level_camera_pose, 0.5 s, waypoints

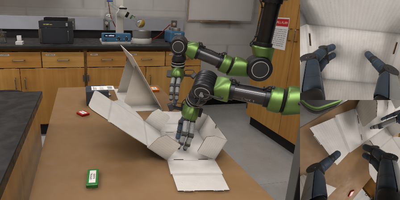R 115 365 1214, -10 84 -53, -16 -54 -82, 53, tips 0 -32 145, 12 38 146, -12 38 147. L 121 442 970, -24 97 -5, -8 4 100, 71, tips 0 46 145, 12 -43 147, -12 -43 147. Base. Camera 464, 1 29 96, 100 -3 0
R529591553490584447484446418053t500500500i500500500m500500500 L530611492476597495492504600071t500500500i500500500m500500500 B500500500

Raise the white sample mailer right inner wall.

R528602565485562423488422439060t500493500 L530613492476597495493503600075t500503501m500500501
